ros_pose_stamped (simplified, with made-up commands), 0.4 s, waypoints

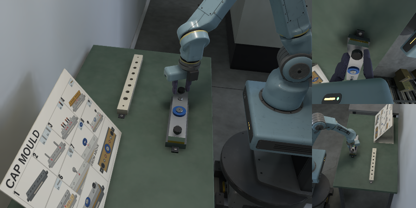R 435 143 73, 0 0 -100, -90 -44 0, 36. Camera 470 983 724, 6 -75 -66, -99 -12 5
pose: {position: {x: 0.4355, y: 0.1430, z: 0.0728}, orientation: {x: -0.848, y: 0.530, z: 0.002, w: 0.001}}
gripper: {position: 0.0358}

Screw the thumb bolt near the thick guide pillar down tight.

pose: {position: {x: 0.4443, y: 0.1361, z: 0.0730}, orientation: {x: -0.979, y: 0.206, z: 0.002, w: 0.000}}
